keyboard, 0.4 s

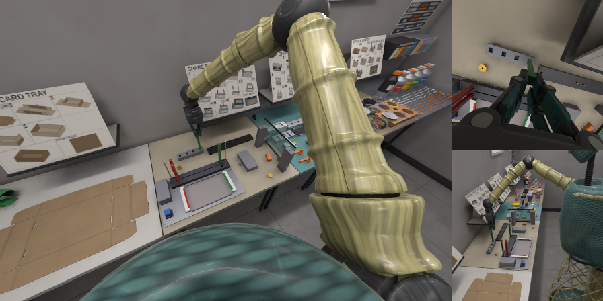R -165 574 652, 0 100 0, 91 0 42, 11. Base. Head -11 48. Camera 761, 0 75 67, 100 0 0

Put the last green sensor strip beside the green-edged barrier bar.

> r33 x11
